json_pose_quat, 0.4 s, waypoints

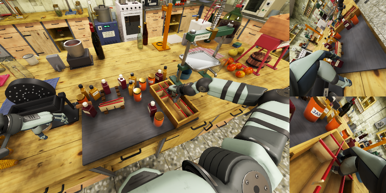R 505 -366 70, 10 -3 -99, 99 11 10, 12, tips 13 27 105, 20 51 105, 5 51 106, -9 35 50. L 424 247 207, 0 0 -100, -54 84 -1, 70, tips 12 2 105, 20 -80 105, 6 -81 105, -8 -34 55. Base. Head -21 50. Camera 125 -29 628, 60 -23 -77, -36 -93 0
{"right": {"position": [0.505, -0.366, 0.070], "rotation": [0.048, 0.668, 0.742, 0.023], "gripper": 0.012, "thumb": [0.013, 0.027, 0.105], "index": [0.020, 0.051, 0.105], "middle": [0.005, 0.051, 0.106], "ring": [-0.009, 0.035, 0.050]}, "left": {"position": [0.424, 0.247, 0.207], "rotation": [0.001, -0.281, 0.960, -0.002], "gripper": 0.070, "thumb": [0.012, 0.002, 0.105], "index": [0.020, -0.080, 0.105], "middle": [0.006, -0.081, 0.105], "ring": [-0.008, -0.034, 0.055]}, "base": [0.000, 0.000, 0.000], "head": [-0.370, 0.871]}

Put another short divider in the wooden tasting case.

{"right": {"position": [0.504, -0.366, 0.088], "gripper": 0.014, "thumb": [0.013, 0.026, 0.105], "index": [0.020, 0.053, 0.105], "middle": [0.005, 0.052, 0.106], "ring": [-0.009, 0.033, 0.055]}, "left": {"rotation": [0.001, -0.281, 0.960, -0.003], "ring": [-0.008, -0.034, 0.054]}, "head": [-0.367, 0.871]}
